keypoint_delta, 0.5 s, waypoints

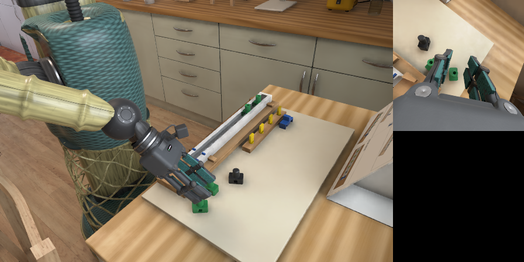R -31 490 459, 66 74 -17, -26 1 -97, 37. Base. Camera 587, -5 59 81, 100 8 0

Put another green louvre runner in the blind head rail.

R500524501 B500500500
